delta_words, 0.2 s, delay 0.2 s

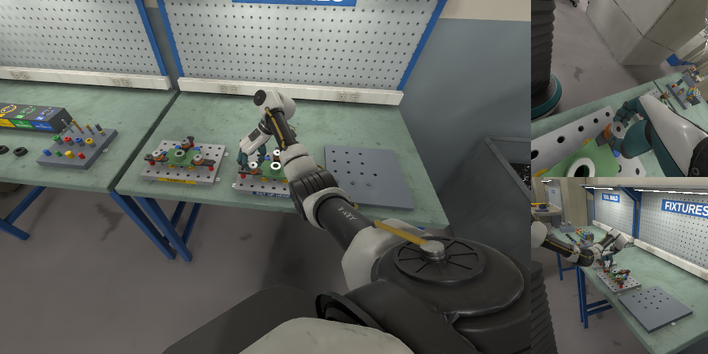R -43 581 541, -1 100 0, -91 -1 -42, 24, tips 17 28 124, 24 67 125, 6 68 125, -10 43 56, -22 42 51. Base. Head -30 50. Camera 1535, 0 77 64, 100 0 0

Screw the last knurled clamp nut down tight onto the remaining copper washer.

R down 1 cw 31 close 15t501515496i498492499m500491497r500500500l501499501 B500500500
